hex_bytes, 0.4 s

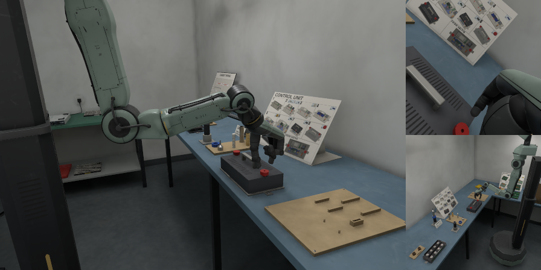R 197 344 843, 0 100 0, 85 0 52, 22, tips 19 27 148, 20 86 150, 8 52 89, -13 48 80. Base. Camera 1255, -1 27 96, 100 5 0

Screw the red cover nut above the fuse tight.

7F88037797F67EE6B1CF0800800800800800800800800800800800800800800800
